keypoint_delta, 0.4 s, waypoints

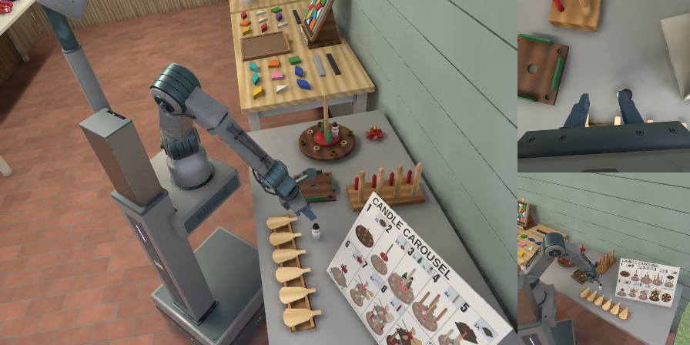R 29 938 816, 42 90 12, 28 0 -96, 45. Base. Camera 1027, -10 67 73, 99 14 0

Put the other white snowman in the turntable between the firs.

R488503459506500495497500492 B500500500
